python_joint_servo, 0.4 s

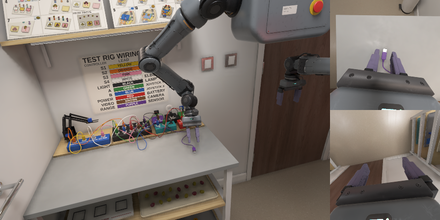R joints -46 -7 8 132 -10 -86 0, 175 -260 960, 0 0 -100, 0 100 0, 94. L joints 40 46 -100 92 -74 -16 127, 129 302 860, -56 11 -82, 19 98 0, 33. Torso joints 720. Base. Camera -687 553 1431, 90 -13 -41, -19 -98 -10
right.servo_j([-0.795, -0.116, 0.131, 2.304, -0.175, -1.501, 0.000])
right.gripper.move(0.094)
left.servo_j([0.697, 0.796, -1.743, 1.607, -1.288, -0.277, 2.221])
left.gripper.move(0.033)
torso.move(0.720)
base.move(0.000, 0.000, 0.000)

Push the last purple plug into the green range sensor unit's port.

right.servo_j([-0.795, -0.119, 0.132, 2.305, -0.175, -1.502, -0.003])
left.servo_j([0.732, 0.739, -1.810, 1.525, -1.285, -0.201, 2.208])
